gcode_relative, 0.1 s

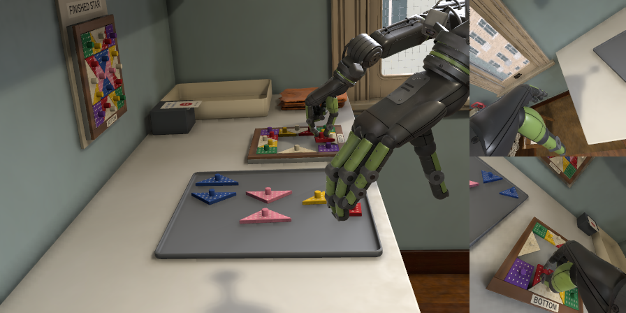R 373 -441 809, 0 0 -100, 95 -32 0, 0, tips 15 36 124, 16 59 125, 7 44 66, -10 42 58, -21 41 53. L 497 316 971, 0 0 -100, -100 0 0, 96, tips 15 12 123, 21 -106 124, 4 -106 125, -13 -107 122, -28 -104 102. Base. Camera 709 846 1223, -8 -94 -33, -99 11 -8

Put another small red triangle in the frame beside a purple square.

T1 G91 G1 X0.3 Y0.4 Z-0.3 A0.0 B0.0 C-0.7 S0.1
